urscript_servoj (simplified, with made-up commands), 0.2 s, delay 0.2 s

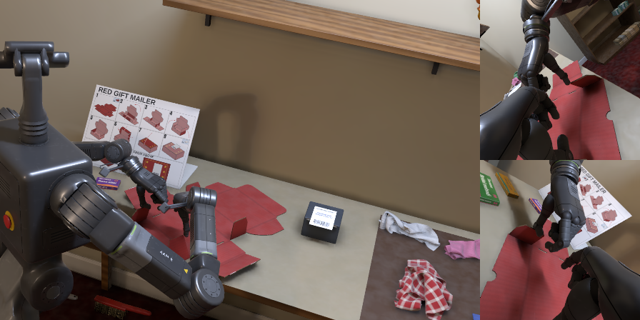R joints 41 35 -49 109 66 -58 -20, 432 -34 83, 13 19 -97, 31 92 22, 63, tips 14 -8 123, 15 97 125, 6 44 74, -10 40 66, -21 39 59. L joints 34 43 -47 116 68 -51 -20, 399 54 80, 13 -26 -96, -34 90 -29, 15, tips 17 -26 106, 17 -67 108, 6 -44 74, -10 -40 66, -21 -39 60. Torso joints 320. Base. Camera -494 -1154 1114, 63 61 -48, 74 -67 12
right: servoj([0.7162, 0.6142, -0.8637, 1.9069, 1.1497, -1.0129, -0.3473])
right: rq_move(87)
right: set_thumb([0.014, -0.008, 0.123])
right: set_index([0.015, 0.097, 0.125])
right: set_middle([0.006, 0.044, 0.074])
right: set_ring([-0.010, 0.040, 0.066])
right: set_little([-0.021, 0.039, 0.059])
left: servoj([0.5923, 0.7423, -0.8172, 2.0313, 1.1929, -0.8971, -0.3433])
left: rq_move(216)
left: set_thumb([0.017, -0.026, 0.106])
left: set_index([0.017, -0.067, 0.108])
left: set_middle([0.006, -0.044, 0.074])
left: set_ring([-0.010, -0.040, 0.066])
left: set_little([-0.021, -0.039, 0.060])
set_torso([0.320])
set_base([0.000, 0.000, 0.0000])

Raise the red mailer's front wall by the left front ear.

right: servoj([0.9582, 0.3886, -1.0238, 1.5027, 1.2029, -1.2001, -0.6765])
right: rq_move(65)
right: set_thumb([0.016, -0.012, 0.123])
right: set_index([0.015, 0.106, 0.123])
left: servoj([0.6944, 0.8862, -0.8357, 2.0350, 1.4899, -1.1129, -0.7169])
left: rq_move(222)
left: set_thumb([0.017, -0.027, 0.106])
left: set_index([0.017, -0.067, 0.107])
left: set_middle([0.006, -0.043, 0.074])
set_base([0.000, 0.000, 0.0002])
